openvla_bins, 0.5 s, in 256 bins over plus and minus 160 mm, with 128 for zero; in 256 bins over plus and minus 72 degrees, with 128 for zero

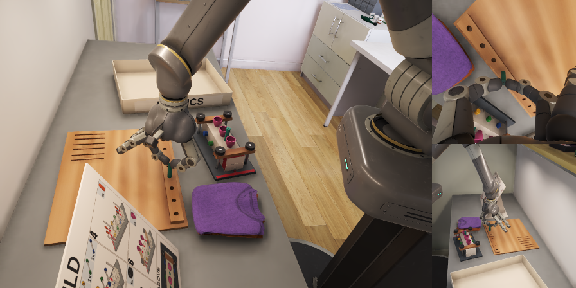R -118 51 748, -14 77 63, -91 -35 23, 4, tips 0 -16 159, 30 124 157, 0 12 161, -30 124 157. Camera 588, 14 -77 -62

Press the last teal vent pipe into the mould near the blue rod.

137 102 116 128 128 128 0 128 131 127 128 119 135 128 124 127 128 118 135
